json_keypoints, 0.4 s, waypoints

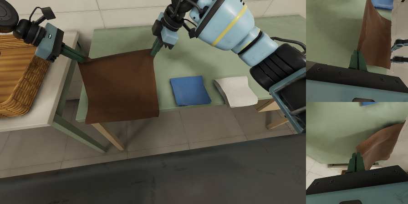R 624 -74 957, 15 42 -90, -99 -1 -16, 2. L 620 210 958, 11 -59 -80, -99 0 -14, 2. Base. Head -8 58. Camera 188 -10 1279, 52 -7 -85, -14 -99 0
{"right": {"points": [606.5, -124.0, 1065.0, 634.6, -73.7, 959.2, 613.2, -73.9, 955.7]}, "left": {"points": [607.1, 280.9, 1053.9, 609.7, 209.8, 956.6, 631.3, 209.9, 959.6]}, "base": [0.0, 0.0, 0.000], "head": [-0.140, 1.014]}

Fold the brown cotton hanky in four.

{"right": {"points": [617.9, -123.3, 1029.7, 653.1, -73.5, 925.9, 633.6, -73.6, 921.2]}, "left": {"points": [619.3, 281.2, 1018.5, 629.5, 209.8, 922.0, 649.0, 210.0, 926.0]}, "base": [0.1, -0.1, 0.000], "head": [-0.139, 1.012]}
